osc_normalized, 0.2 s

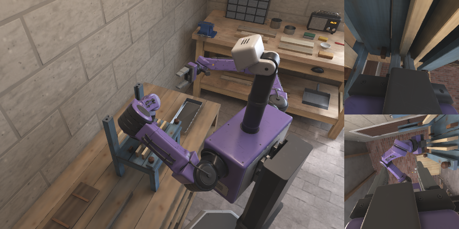R 527 -124 410, -9 100 0, 0 0 -100, 66. L 456 198 236, -18 47 -87, -94 -35 0, 11. Base. Camera -212 657 1196, 51 -51 -69, -70 -71 0

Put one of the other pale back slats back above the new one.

[0.000, 0.000, 0.000, 0.000, 0.000, 0.000, -0.41, 0.036, 0.010, 0.153, 0.000, 0.000, 0.000, 1.00, 0.000, 0.000, 0.000]
